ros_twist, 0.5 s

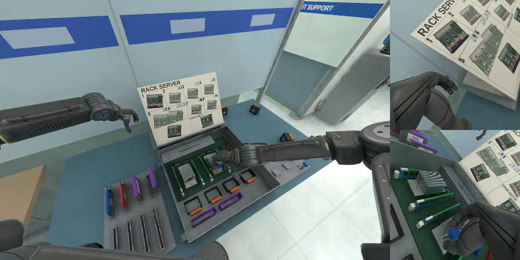R 446 -86 72, -1 -2 -100, 59 81 -2, 26, tips 13 20 105, 20 58 105, 6 59 105, -9 36 47, -18 35 43. L 545 330 217, 0 0 -100, -100 -1 0, 58, tips 13 -4 105, 20 -75 105, 6 -74 105, -8 -34 56, -18 -33 50. Base. Camera 134 6 638, 69 6 -72, 8 -100 0

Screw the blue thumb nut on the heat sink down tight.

right_twist: {linear: {x: 0.005, y: 0.001, z: 0.002}, angular: {x: 0.02, y: -0.01, z: 0.47}}
right_gripper: {position: 0.060}
right_thumb: {thumb_x: 0.000, thumb_y: -0.024, thumb_z: 0.001}
right_index: {index_x: 0.000, index_y: 0.025, index_z: 0.000}
right_middle: {middle_x: 0.000, middle_y: 0.023, middle_z: 0.000}
right_ring: {ring_x: 0.000, ring_y: -0.002, ring_z: 0.009}
right_little: {little_x: 0.001, little_y: -0.004, little_z: 0.011}
left_twist: {linear: {x: 0.000, y: 0.001, z: -0.001}, angular: {x: 0.00, y: 0.00, z: 0.00}}
left_gripper: {position: 0.058}
left_thumb: {thumb_x: 0.000, thumb_y: 0.000, thumb_z: 0.000}
left_index: {index_x: 0.000, index_y: 0.000, index_z: 0.000}
left_middle: {middle_x: 0.000, middle_y: 0.000, middle_z: 0.000}
left_ring: {ring_x: 0.000, ring_y: 0.000, ring_z: 0.000}
left_little: {little_x: 0.000, little_y: 0.000, little_z: 0.000}
cmd_vel: {linear: {x: 0.000, y: 0.000}, angular: {z: 0.000}}
